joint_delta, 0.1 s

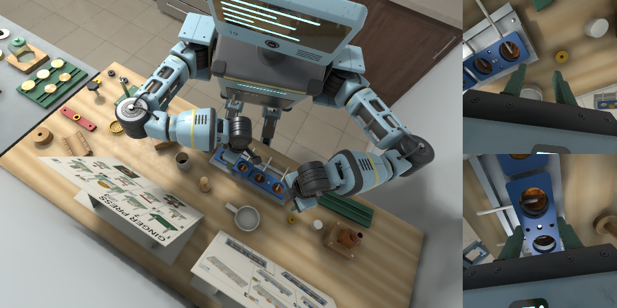R joints 120 23 -90 123 -89 90 31, 361 -46 55, 0 0 -100, 94 -34 0, 57. L joints 126 39 -89 107 96 -94 9, 485 164 104, 0 1 -100, 86 51 0, 46. Torso joints 370. Base. Camera 752 -49 888, -45 -1 -89, -19 98 8

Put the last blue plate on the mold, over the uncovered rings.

R495500495500492497501490 B500500500
